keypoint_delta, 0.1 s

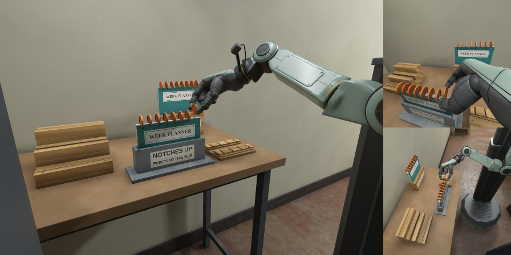R 14 119 677, -61 75 -25, -45 -7 89, 19, tips 19 30 148, 20 81 150, 8 54 76, -13 52 68. Base. Camera 1112, 0 27 96, 100 1 0

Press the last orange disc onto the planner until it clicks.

R500502500493499514507502487t500510498i501490498m500499501r500499500 B500500500
